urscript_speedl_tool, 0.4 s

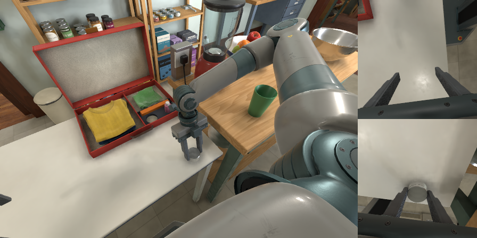R 61 595 324, 15 97 -22, 83 0 56, 54. L -449 481 69, 0 100 0, 56 0 -83, 100. Base. Camera 623, 0 76 65, 100 0 0

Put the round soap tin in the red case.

speedl(in_tool([-0.006, -0.001, -0.034, -0.01, 0.01, 0.00]), a=5) # right
rq_move(162) # right
speedl(in_tool([0.000, 0.000, 0.000, 0.00, 0.00, 0.00]), a=5) # left
rq_move(56) # left
set_base([0.000, 0.000, 0.000])
